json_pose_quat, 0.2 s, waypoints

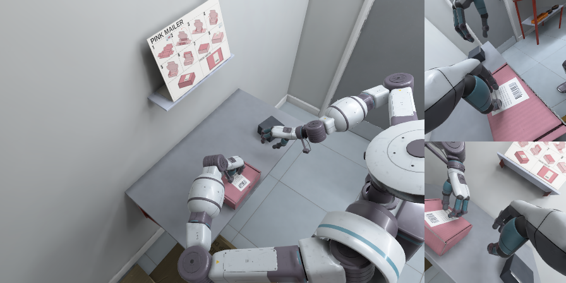R 529 -189 1048, 36 13 -92, 88 28 39, 45, tips 21 26 153, 30 91 155, 6 91 155. L 583 31 955, -1 0 -100, 7 100 0, 28, tips 21 -34 153, 30 -82 154, 6 -82 155. Base. Camera 167 591 2212, 42 -41 -81, -75 -66 -5
{"right": {"position": [0.529, -0.189, 1.048], "rotation": [0.112, 0.577, 0.792, 0.162], "gripper": 0.045, "thumb": [0.021, 0.026, 0.153], "index": [0.030, 0.091, 0.155], "middle": [0.006, 0.091, 0.155]}, "left": {"position": [0.583, 0.031, 0.955], "rotation": [0.006, -0.035, -0.999, 0.002], "gripper": 0.028, "thumb": [0.021, -0.034, 0.153], "index": [0.030, -0.082, 0.154], "middle": [0.006, -0.082, 0.155]}, "base": [0.000, 0.000, 0.000]}

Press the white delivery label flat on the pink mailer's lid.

{"right": {"position": [0.529, -0.193, 1.050], "rotation": [0.113, 0.578, 0.792, 0.158], "gripper": 0.056, "thumb": [0.021, 0.020, 0.153], "index": [0.030, 0.096, 0.155], "middle": [0.006, 0.096, 0.155]}, "left": {"position": [0.588, 0.031, 0.941], "thumb": [0.022, -0.034, 0.153], "middle": [0.006, -0.083, 0.155]}}
